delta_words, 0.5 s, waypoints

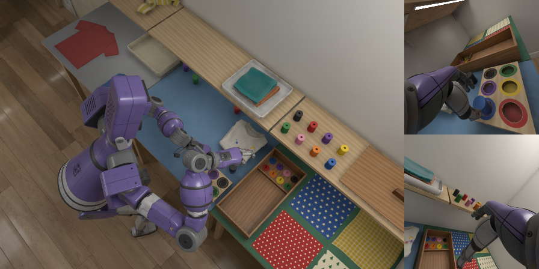R 151 1161 503, 39 91 12, 88 -41 24, 96, tips 15 -11 123, 23 105 125, 6 106 125, -10 40 67. L 28 1534 667, 12 99 -1, -97 12 20, 52, tips 15 -13 125, 24 -80 126, 6 -80 126, -10 -40 66. Base. Camera 2353, 1 88 47, 100 -1 0

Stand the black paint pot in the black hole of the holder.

R right 20 down 59 away 15 tipnear 2 ccw 14 tipleft 3 close 29t500514501i500478501m500477500r500500500 L left 3 up 18 away 46 ccw 6 tipright 1t500500500i500500500m500500500r500500500 B500500500
